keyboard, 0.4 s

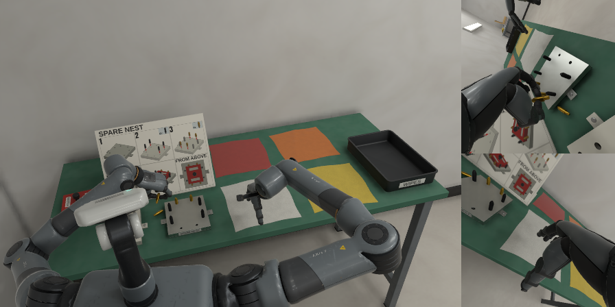R 39 857 888, 0 100 0, -19 0 98, 96, tips 17 -13 122, 29 106 123, 6 107 125, -18 107 121. L -305 862 973, -8 93 35, -99 -3 -17, 0, tips 17 -33 107, 25 -55 109, 6 -44 65, -13 -42 58. Base. Camera 1778, -3 58 82, 100 6 0

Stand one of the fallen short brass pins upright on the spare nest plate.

L> d22 r4 s14 i13 q5 x1
